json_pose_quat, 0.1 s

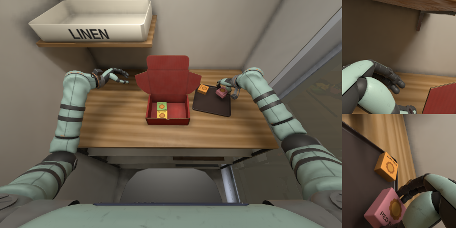R 596 -303 889, 16 -23 -96, 81 58 0, 51, tips 13 8 104, 18 71 106, 3 72 105. L 571 218 999, 21 -79 -57, -97 -25 0, 32, tips 13 -17 104, 18 -61 105, 3 -61 105. Base. Head 0 52. Camera 116 0 1389, 54 0 -84, 0 -100 0
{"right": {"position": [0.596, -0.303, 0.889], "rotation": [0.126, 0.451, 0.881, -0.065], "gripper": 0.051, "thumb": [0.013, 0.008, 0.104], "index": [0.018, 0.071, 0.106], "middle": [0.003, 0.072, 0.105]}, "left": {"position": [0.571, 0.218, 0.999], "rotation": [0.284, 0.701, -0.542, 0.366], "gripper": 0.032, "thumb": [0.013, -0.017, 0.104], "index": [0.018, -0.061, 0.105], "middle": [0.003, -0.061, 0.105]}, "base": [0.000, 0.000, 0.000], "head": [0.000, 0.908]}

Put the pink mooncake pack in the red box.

{"right": {"position": [0.553, -0.285, 0.907], "rotation": [0.130, 0.392, 0.909, -0.057], "gripper": 0.036, "thumb": [0.014, 0.018, 0.104], "index": [0.018, 0.062, 0.105], "middle": [0.003, 0.068, 0.104]}, "left": {"position": [0.570, 0.217, 1.000], "thumb": [0.013, -0.016, 0.104], "middle": [0.003, -0.062, 0.105]}}
